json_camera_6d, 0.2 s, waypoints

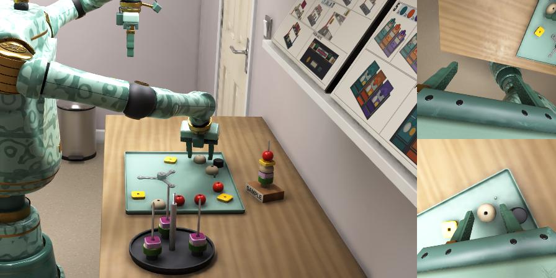R -25 47 2054, 0 68 73, 99 9 -9, 53. L -252 -290 2154, -6 94 34, 12 34 -93, 110. Base. Camera 771, 5 -94 -34
{"right": {"position": [-0.025, 0.047, 2.054], "rotation": [0.128, -0.723, 0.678, 0.992, 0.090, -0.091], "gripper": 0.053}, "left": {"position": [-0.252, -0.290, 2.154], "rotation": [0.991, 0.010, 0.135, 0.124, 0.342, -0.932], "gripper": 0.110}, "base": [0.000, 0.000, 0.000]}

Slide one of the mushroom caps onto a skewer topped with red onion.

{"right": {"position": [-0.025, 0.055, 2.057], "rotation": [0.122, -0.723, 0.680, 0.993, 0.088, -0.084], "gripper": 0.053}, "left": {"position": [-0.252, -0.290, 2.154], "rotation": [0.991, 0.009, 0.135, 0.124, 0.342, -0.931], "gripper": 0.110}, "base": [0.000, 0.000, 0.000]}
